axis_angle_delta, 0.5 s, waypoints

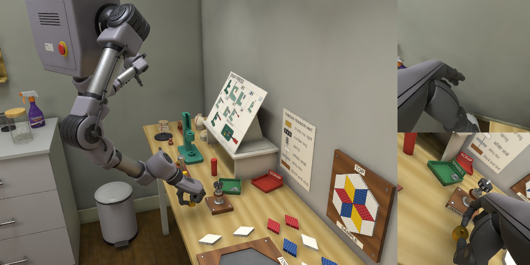R 137 -348 37, 0 0 -100, 79 -62 0, 12, tips 16 27 109, 22 62 110, 5 45 63, -12 43 56, -28 41 51. L 546 418 301, 38 6 -92, 2 -100 -5, 96, tips 15 12 123, 26 -105 124, 5 -106 125, -16 -106 122, -40 -102 103. Camera -637 -1060 779, 70 60 -40, 64 -77 -4

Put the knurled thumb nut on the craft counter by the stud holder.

right position: -0.5 0.3 -3.6; rotation: 0.01 0.00 -1.00 13.3; gripper: 0.0; thumb: 0.2 1.1 -0.4; index: -0.1 -1.2 -0.7; middle: 0.0 0.0 0.1; ring: 0.0 0.0 0.0; little: 0.0 0.0 0.0
left position: 0.0 0.0 0.0
